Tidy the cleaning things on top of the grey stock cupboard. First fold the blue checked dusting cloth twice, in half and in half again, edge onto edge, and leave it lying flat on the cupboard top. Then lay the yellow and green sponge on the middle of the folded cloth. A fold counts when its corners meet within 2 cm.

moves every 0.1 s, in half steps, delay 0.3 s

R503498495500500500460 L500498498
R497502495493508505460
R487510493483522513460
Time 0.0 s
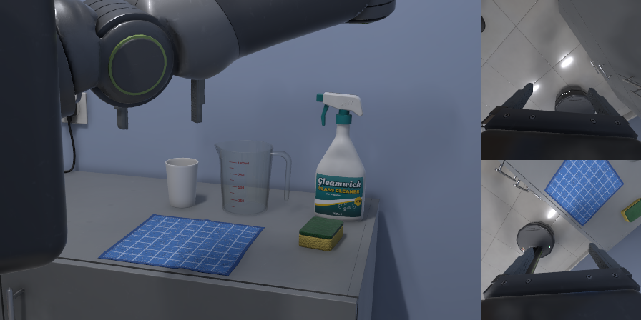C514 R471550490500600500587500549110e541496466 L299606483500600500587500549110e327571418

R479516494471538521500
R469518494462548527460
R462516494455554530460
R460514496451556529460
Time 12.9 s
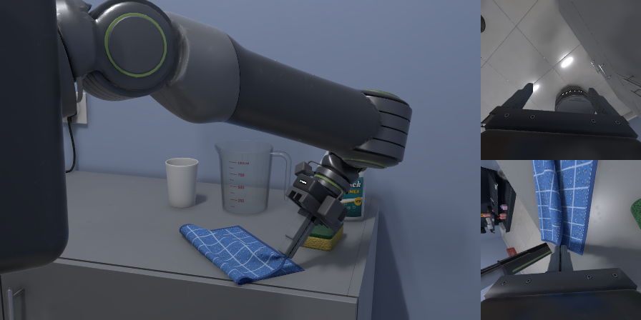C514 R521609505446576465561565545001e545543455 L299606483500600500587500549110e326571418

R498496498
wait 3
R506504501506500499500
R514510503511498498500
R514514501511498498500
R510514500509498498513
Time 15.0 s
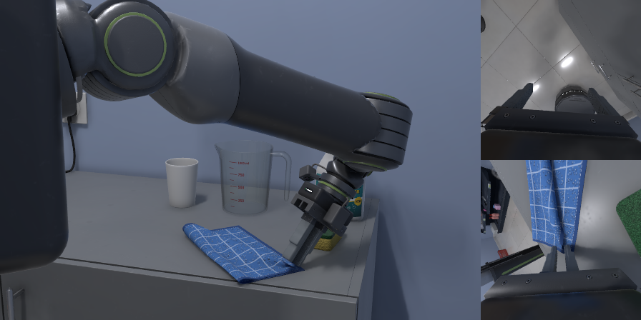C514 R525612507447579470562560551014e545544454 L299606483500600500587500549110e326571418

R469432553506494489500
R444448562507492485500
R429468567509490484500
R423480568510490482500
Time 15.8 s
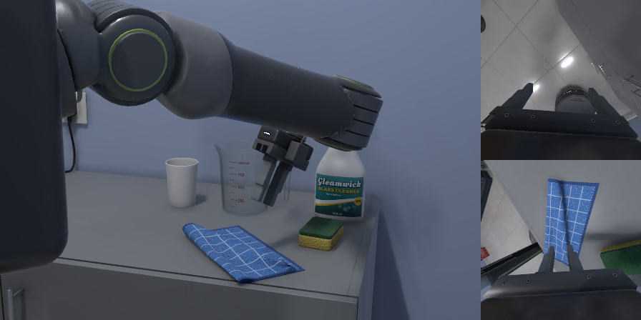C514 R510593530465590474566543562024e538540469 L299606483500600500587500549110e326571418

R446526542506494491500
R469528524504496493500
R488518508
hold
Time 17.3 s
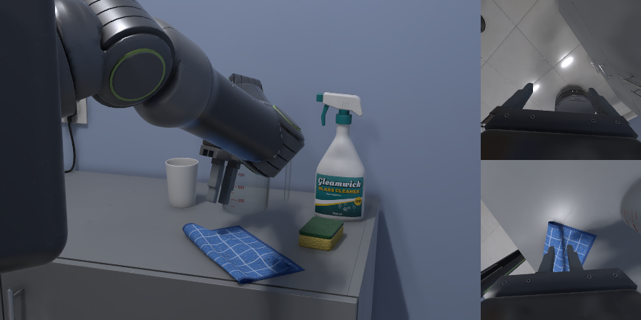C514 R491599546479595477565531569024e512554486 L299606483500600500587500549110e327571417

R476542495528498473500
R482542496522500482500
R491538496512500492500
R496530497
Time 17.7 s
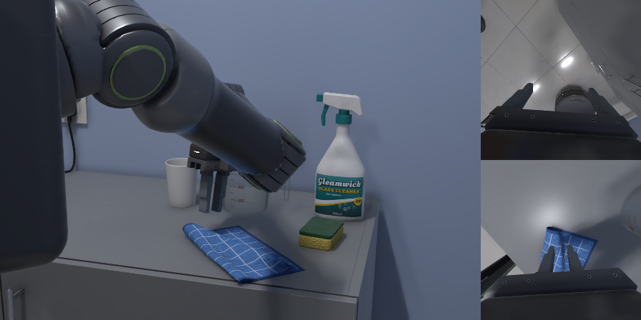C514 R487605546491599489568514572022e512560481 L299606483500600500587500549110e326571417

R498522498500500498495
R497512495
R495502493500500500493
R496498491
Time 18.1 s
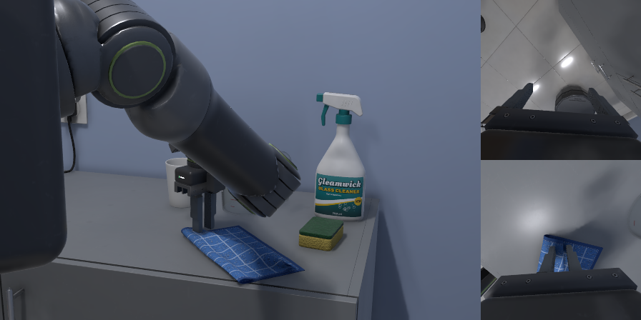C514 R484614546500600500568500573021e510567477 L299606483500600500587500549110e327571417

R498498491500500500497
R495498493
R495498493
R495498493
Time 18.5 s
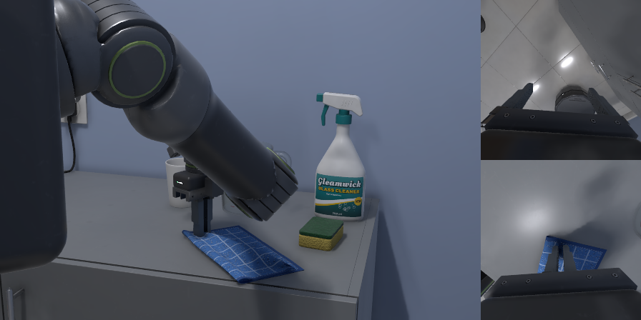C514 R484616545500600500568500573009e510568477 L299606483500600500587500549110e327571417

R497498493
R497498495
hold
hold
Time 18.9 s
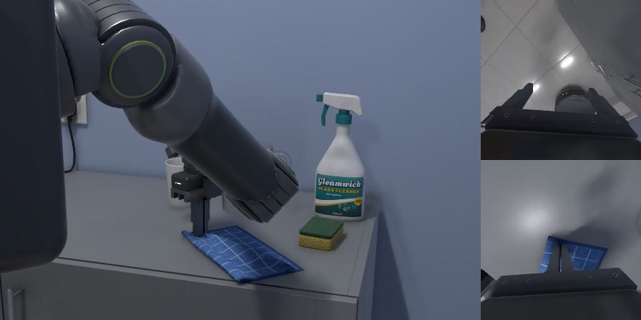C514 R483616544500600500568500573003e510569476 L299606483500600500587500549110e327571417

hold
R499484496505502495500
R497470495509504486500
R495464495516508471500
R493466496525512458500
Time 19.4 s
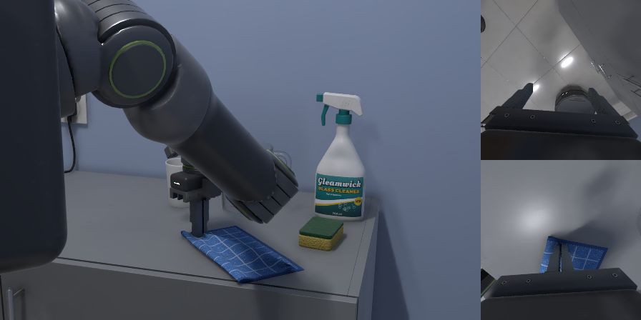C514 R483616544500600500568500573003e510569476 L299606483500600500587500549110e327571417

R493468496530514453500
R492470498530512453500
R492470500529512457500
R494470501526510464500
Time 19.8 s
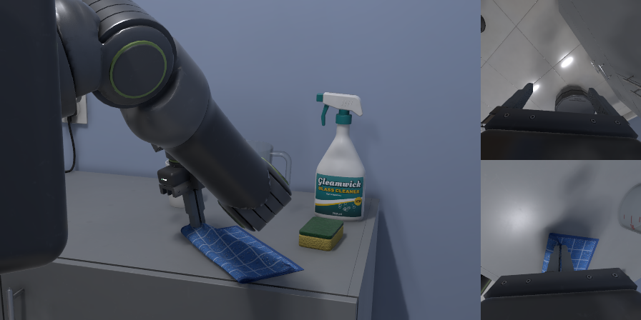C514 R482609543521597512570477568003e506573475 L299606483500600500587500549110e327571417

R498480500517506479500
R500492498506502491500
hold
R500498498
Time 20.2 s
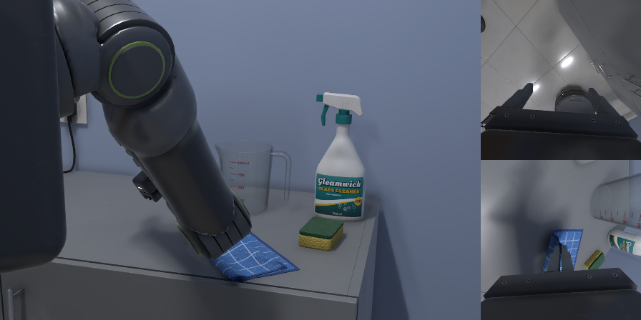C514 R480603544551582528563443553003e492582471 L299606483500600500587500549110e327571418

hold
hold
hold
R485502493507498504500
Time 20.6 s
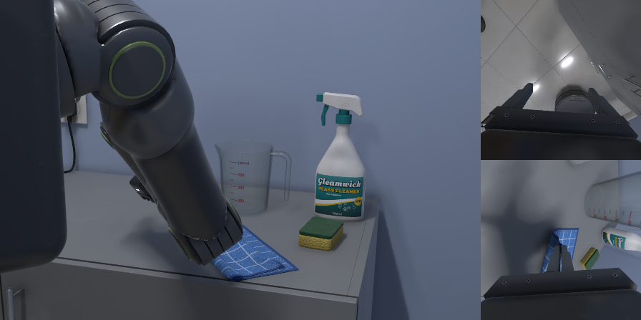C514 R480602544554579529561439551003e490584471 L299606483500600500587500549110e327571418

R472508488513496505500
R468516487511496506500
R470520488505498507500
R472522488494500507500
R473526490487502505500
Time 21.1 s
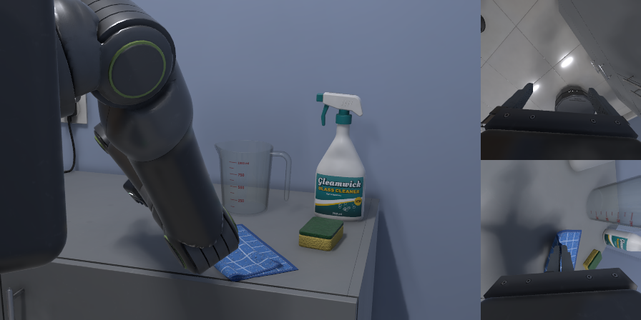C514 R476604543552578535562438549003e488586468 L299606483500600500587500549110e327571417

R481528494481504504500
R485526493479504502511
R493514494488504500500
hold
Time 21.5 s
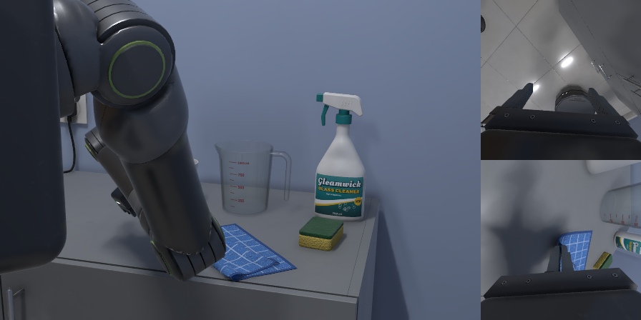C514 R470610541548582530565444552003e484588467 L299606483500600500587500549110e327571418

hold
hold
R500498498
hold
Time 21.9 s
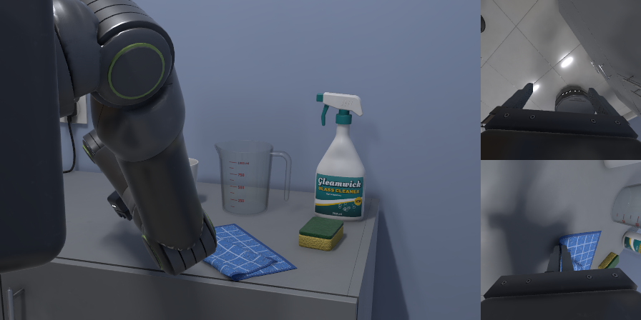C514 R468612540549585522566448554003e480587469 L299606483500600500587500549110e327571417

hold
hold
hold
hold
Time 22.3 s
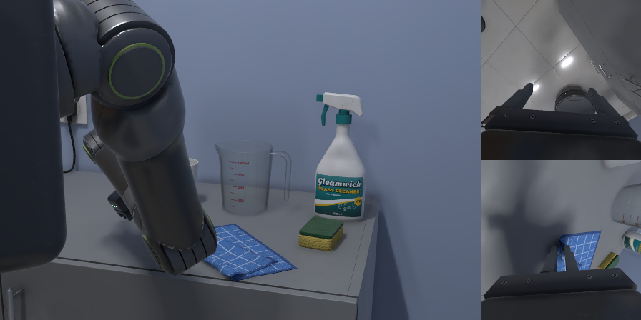C514 R469612540548585522566448554014e480587469 L299606483500600500587500549110e327571417

hold
R502498498
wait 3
R497482495510496510500
R496466491520494520514
R510456492513498535500
R526452495498502549500
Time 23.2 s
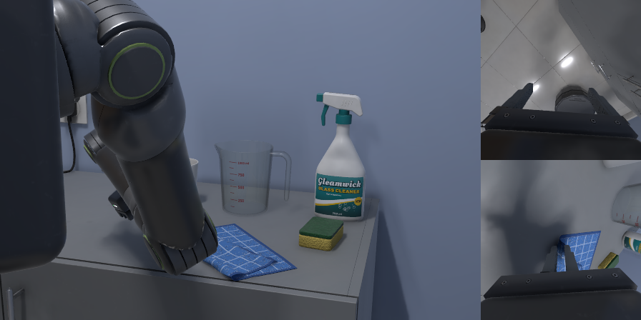C514 R469612541548585522566448554014e481587469 L299606483500600500587500549110e327571417

R541456500477508550500
R548466504462512547500
R545476507460512535500
R537486510469510522500
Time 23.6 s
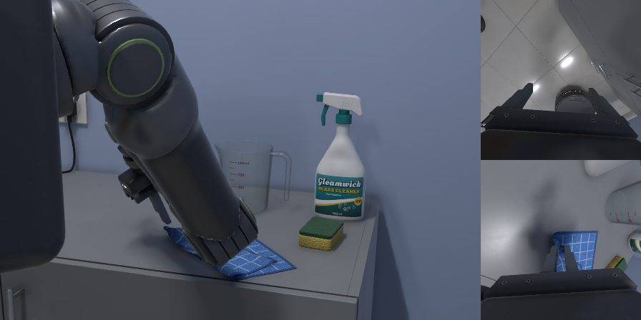C514 R471604540526592530577462552014e499581470 L299606482500600500587500549110e327571417

R520492504483504511500
R506494499
R501496496500500500500
hold
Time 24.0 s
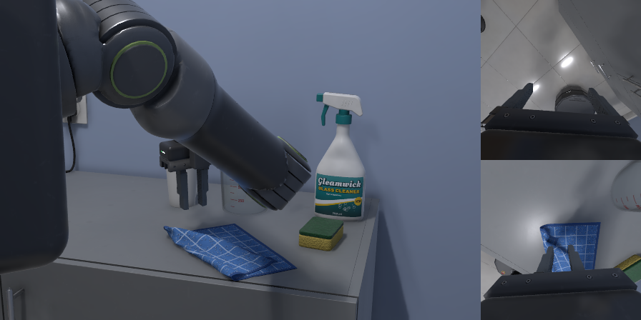C514 R481599542501600503587498550028e514563478 L299606483500600500587500549110e327571418

R500500498500502500497
R496512499500516500500
R490524498500530500500
R488530498500540498500
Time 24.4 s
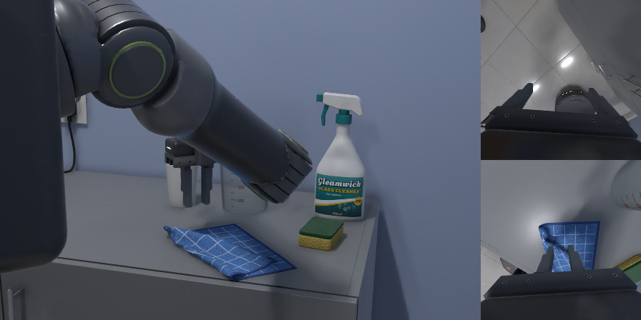C514 R481599542500600500587500550028e515562478 L299606483500600500587500549110e326571417

R488530498500544498500
R493532496500540500500
R495534497500530500500
R496530497502516500500
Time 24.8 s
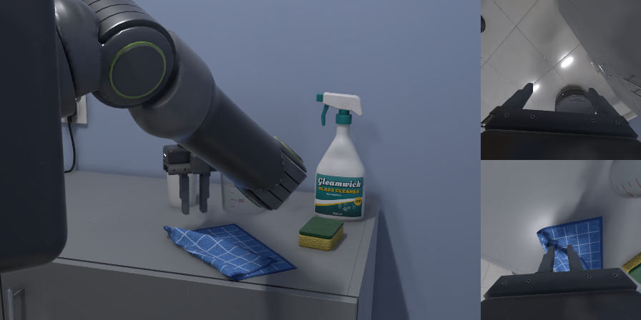C514 R480604542500600500595500532025e512565478 L299606483500600500587500549110e327571417

R499524496
R499516494500500500500
R498510491500500500500
R497506487
